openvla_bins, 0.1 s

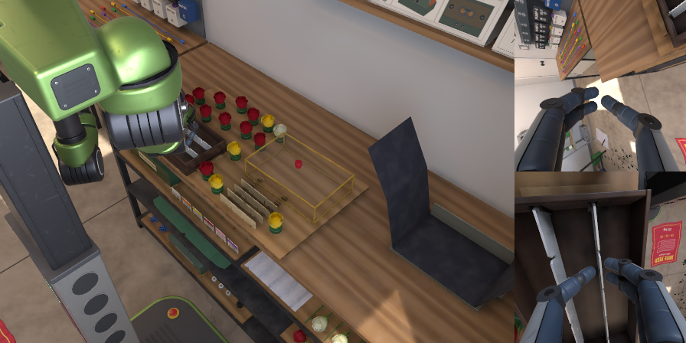R -256 -97 1672, -7 78 62, -73 38 -56, 12, tips 0 -15 146, 12 14 146, -12 14 147. L -544 -293 1608, -12 -11 99, 13 98 13, 3, tips 0 10 143, 12 -11 145, -12 -11 145. Base. Camera 1164, -3 -70 -71

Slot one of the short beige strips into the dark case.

128 128 128 128 128 128 25 128 128 128 128 128 128 128 128 128 128 128 128 128 128 128 25 128 128 128 128 128 128 128 128 128 128 128 128
